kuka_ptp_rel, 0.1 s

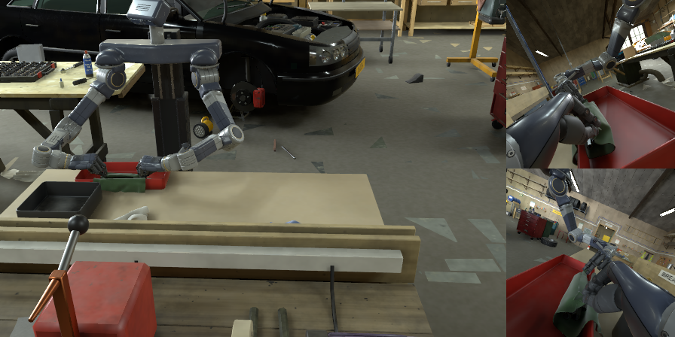R joints 43 52 -59 54 113 -103 -80, 462 -164 890, -31 50 -81, 0 85 53, 0, tips 16 40 125, 22 49 125, 6 47 126, -10 43 56, -22 41 51. L joints 30 46 -64 66 111 -81 -70, 440 -7 877, -32 -50 -80, 0 85 -53, 0, tips 15 -39 125, 26 -47 125, 6 -50 126, -10 -43 55, -22 -42 51. Torso joints 559. Base. Camera 2220 527 1744, -90 -5 -43, -5 100 -1

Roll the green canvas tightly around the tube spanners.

R: PTP_REL {A1 0.01, A2 -0.12, A3 0.03, A4 -0.23, A5 -0.10, A6 0.14, A7 -0.14}
L: PTP_REL {A1 -0.47, A2 0.22, A3 0.15, A4 -0.76, A5 0.28, A6 -0.34, A7 -0.26}
